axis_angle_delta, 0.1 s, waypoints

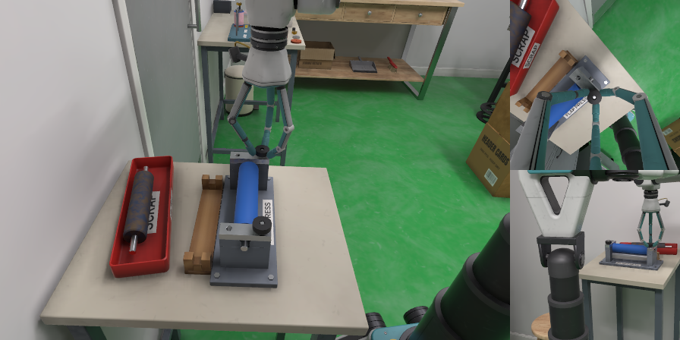R 464 -236 111, 0 0 -100, -99 -13 0, 23, tips 0 -19 198, 14 8 199, -14 11 199. Camera 569 295 468, -14 -79 -60, -99 14 3

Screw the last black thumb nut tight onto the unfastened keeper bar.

position: 0.0 0.0 0.1; rotation: 0.00 0.00 -1.00 49.0; gripper: 0.8; thumb: 0.0 2.1 -0.7; index: -2.6 -1.5 -1.2; middle: 2.6 -1.9 -1.2
